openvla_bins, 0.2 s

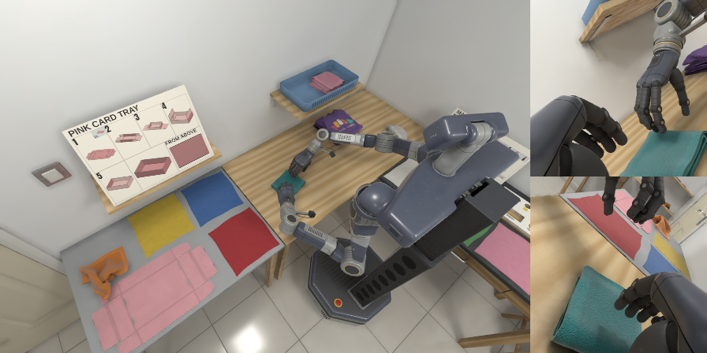R 185 -19 1453, -23 67 70, -70 39 -60, 69, tips 15 5 124, 21 89 125, 3 89 125, -13 90 122, -27 88 110. L 119 81 1301, 9 0 100, 9 100 0, 35, tips 15 -22 124, 21 -72 126, 4 -72 125, -13 -72 122, -28 -75 109. Base. Camera 1225, 2 -58 -81

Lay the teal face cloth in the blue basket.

128 128 128 128 128 128 184 128 128 128 128 128 128 128 128 128 128 128 128 128 128 128 128 128 128 128 128 128 93 128 128 128 128 128 128 128 128 128 128 128 128 128 128 128 128 128 128
